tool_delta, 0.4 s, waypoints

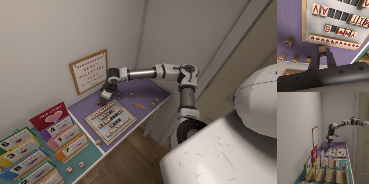R -99 707 526, -20 98 7, -30 1 -95, 19. Base. Camera 780, 10 75 65, 99 -14 0

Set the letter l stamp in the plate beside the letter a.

R540544492483500426481 B500500500
